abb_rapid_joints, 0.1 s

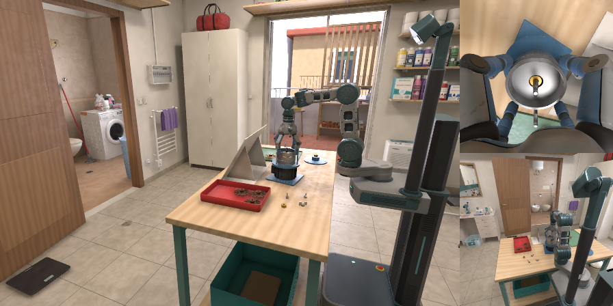R joints -33 42 1 107 0 72 17, 521 36 176, 0 0 -100, 89 -45 0, 106, tips 0 -63 157, 62 0 157, 0 62 158, -63 0 158. Torso joints 580. Base. Camera 291 1434 585, 36 -88 -29, -93 -38 -1
MoveAbsJ [-32.6,42.1,1.3,106.9,0.1,71.7,17.3], vmax, fine, tool0;
g_MoveTo 105.8;
Set_thumb [0.0,-62.6,157.2];
Set_index [62.3,0.0,157.5];
Set_middle [0.0,62.2,157.7];
Set_ring [-62.6,0.0,157.5];
Set_torso [580.0];
Set_base [0.0,0.0,0.0];

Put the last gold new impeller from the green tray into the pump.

g_MoveTo 117.5;
Set_thumb [0.0,-68.3,157.1];
Set_index [67.3,0.0,157.5];
Set_middle [0.0,68.5,157.6];
Set_ring [-67.6,0.0,157.5];
Set_base [-0.1,0.0,0.0];
